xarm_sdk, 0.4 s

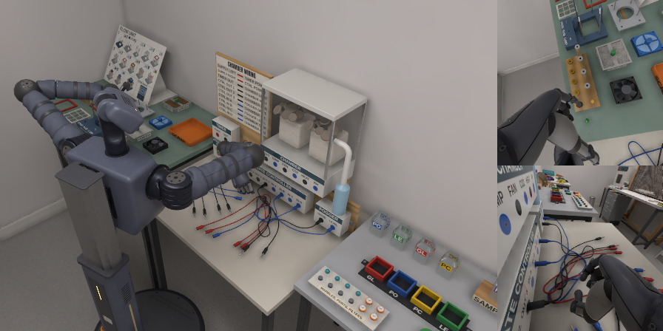R 532 -249 874, 30 -32 -90, -72 -69 0, 9, tips 18 30 106, 18 64 108, 7 43 74, -10 41 65, -21 39 59. L 415 340 1058, 18 -49 -85, 0 -87 50, 72, tips 15 12 123, 16 -106 124, 6 -44 74, -10 -40 66, -21 -39 60. Base. Camera -743 -964 2133, 69 40 -61, 51 -86 1
right.set_servo_cartesian([532.3, -248.5, 874.0, 179.9, -26.3, -46.2])
right.set_gripper_position(78)
right.move_thumb(17.5, 29.7, 106.5)
right.move_index(17.6, 63.8, 107.6)
right.move_middle(6.6, 43.4, 74.0)
right.move_ring(-9.8, 40.8, 65.5)
right.move_little(-21.1, 39.2, 59.2)
left.set_servo_cartesian([414.5, 340.3, 1057.7, 149.6, -8.8, 4.9])
left.set_gripper_position(638)
left.move_thumb(15.1, 12.3, 123.0)
left.move_index(15.5, -105.6, 123.8)
left.move_middle(6.2, -44.1, 73.9)
left.move_ring(-9.9, -40.2, 66.2)
left.move_little(-21.0, -39.1, 59.5)
base.move(0.0, 0.0, 0.0)

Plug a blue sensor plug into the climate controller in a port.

right.set_servo_cartesian([545.2, -158.6, 855.3, 180.1, -26.4, -60.0])
right.set_gripper_position(83)
right.move_thumb(16.8, 29.8, 106.5)
right.move_index(17.6, 63.5, 107.6)
right.move_middle(6.5, 43.5, 74.2)
right.move_ring(-9.8, 40.0, 66.2)
right.move_little(-21.4, 39.3, 58.6)
left.set_servo_cartesian([413.5, 340.3, 1056.5, 149.6, -8.7, 5.0])
left.set_gripper_position(634)
left.move_thumb(15.1, 12.0, 123.1)
left.move_index(15.7, -105.7, 124.2)
left.move_middle(6.1, -44.1, 73.8)
left.move_ring(-10.0, -40.3, 65.7)
left.move_little(-21.6, -39.1, 60.1)
base.move(0.1, 0.0, 0.0)
